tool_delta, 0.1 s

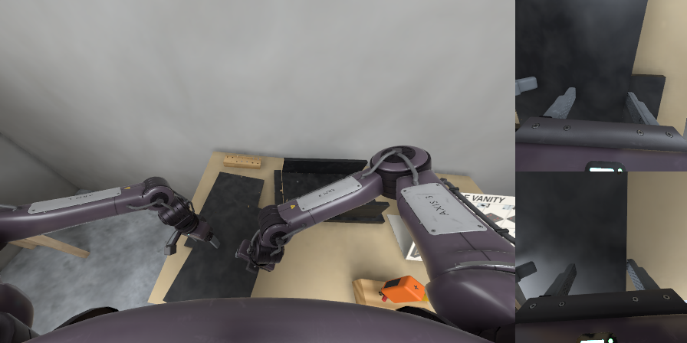R -24 653 146, -24 97 9, 91 25 -33, 84. L -187 650 209, 24 97 -9, -91 26 33, 84. Base. Head 0 50. Camera 1503, 0 77 64, 100 0 0

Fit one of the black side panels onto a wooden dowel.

R501483498507500501497 L500485502506500501496 B496500498
